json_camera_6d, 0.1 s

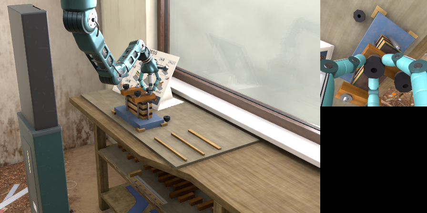R -52 -91 2190, 1 93 37, -82 22 -53, 34, tips 0 -24 153, 22 12 152, -23 13 153. Base. Camera 926, 0 -93 -37
{"arm": {"position": [-0.052, -0.091, 2.190], "rotation": [0.573, 0.302, -0.762, -0.819, 0.222, -0.529], "gripper": 0.034, "thumb": [0.000, -0.024, 0.153], "index": [0.022, 0.012, 0.152], "middle": [-0.023, 0.013, 0.153]}, "base": [0.000, 0.000, 0.000]}

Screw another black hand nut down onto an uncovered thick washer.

{"arm": {"position": [-0.054, -0.091, 2.191], "rotation": [0.342, 0.351, -0.872, -0.940, 0.129, -0.316], "gripper": 0.016, "thumb": [0.000, -0.017, 0.150], "index": [0.013, 0.007, 0.148], "middle": [-0.011, 0.006, 0.149]}, "base": [0.000, 0.000, 0.000]}
